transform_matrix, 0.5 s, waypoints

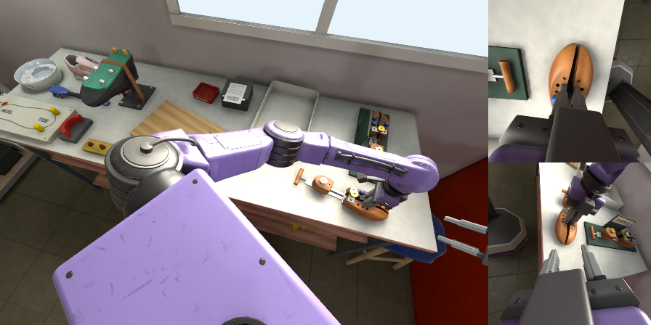R 571 -236 135, -8 83 -56, 72 44 54, 45. L 542 -67 53, 0 0 -100, -94 -35 0, 13. Base. Head 48 61. Camera 93 48 702, 32 36 -88, 75 -66 0
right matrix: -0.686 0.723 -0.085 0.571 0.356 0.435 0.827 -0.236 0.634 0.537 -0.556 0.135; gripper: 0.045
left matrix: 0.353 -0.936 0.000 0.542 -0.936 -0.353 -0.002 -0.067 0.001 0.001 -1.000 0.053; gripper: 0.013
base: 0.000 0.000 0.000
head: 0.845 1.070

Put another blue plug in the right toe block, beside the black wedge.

left matrix: 0.353 -0.936 -0.001 0.542 -0.936 -0.353 -0.001 -0.067 0.001 0.001 -1.000 0.057; gripper: 0.028
head: 0.843 1.069
